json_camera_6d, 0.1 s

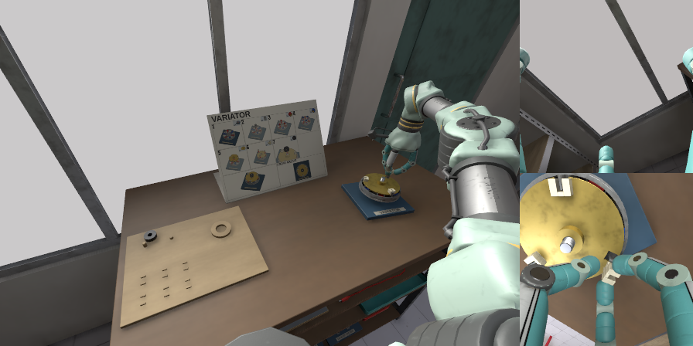R 438 -11 756, 0 81 59, 75 -39 53, 16, tips 0 -16 146, 14 7 146, -15 7 146. L -525 82 113, -31 -50 81, 95 -14 28, 142, tips 0 82 147, 71 -41 147, -71 -41 147. Base. Head -30 36. Camera 547, 0 -81 -59
{"right": {"position": [0.438, -0.011, 0.756], "rotation": [-0.656, -0.445, 0.609, 0.755, -0.387, 0.530], "gripper": 0.016, "thumb": [0.000, -0.016, 0.146], "index": [0.014, 0.007, 0.146], "middle": [-0.015, 0.007, 0.146]}, "left": {"position": [-0.525, 0.082, 0.113], "rotation": [0.029, -0.855, -0.518, 0.950, -0.137, 0.279], "gripper": 0.142, "thumb": [0.000, 0.082, 0.147], "index": [0.071, -0.041, 0.147], "middle": [-0.071, -0.041, 0.147]}, "base": [0.000, 0.000, 0.000], "head": [-0.519, 0.627]}

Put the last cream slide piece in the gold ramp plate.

{"right": {"position": [0.437, -0.007, 0.761], "rotation": [-0.640, -0.437, 0.632, 0.768, -0.387, 0.511], "gripper": 0.002, "thumb": [0.000, -0.015, 0.146], "index": [0.010, 0.007, 0.144], "middle": [-0.011, 0.007, 0.144]}, "left": {"position": [-0.525, 0.082, 0.113], "rotation": [0.028, -0.854, -0.519, 0.950, -0.138, 0.279], "gripper": 0.142, "thumb": [0.000, 0.082, 0.147], "index": [0.071, -0.041, 0.147], "middle": [-0.071, -0.041, 0.147]}, "base": [0.000, 0.000, 0.000], "head": [-0.518, 0.627]}
